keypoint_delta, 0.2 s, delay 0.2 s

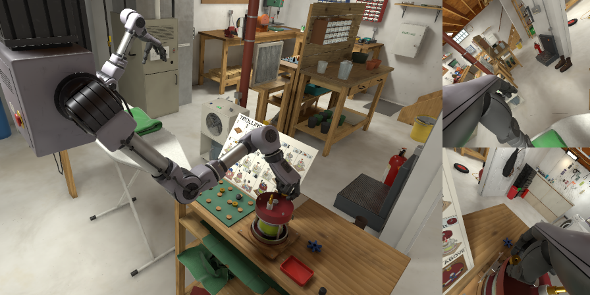R 273 647 802, -1 100 0, 82 1 -58, 19, tips 15 30 124, 22 64 125, 5 64 125, -12 42 57, -28 40 51. L -308 390 1479, 0 100 0, -73 0 -68, 96, tips 15 12 123, 26 -105 124, 5 -106 125, -16 -106 122, -40 -102 103. Base. Camera 805, 4 51 86, 100 -7 0

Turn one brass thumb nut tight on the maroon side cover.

R498500500490499467510499533t500498500i500502500m500502500r500500500l500500501 L500500500t500500500 B500500500
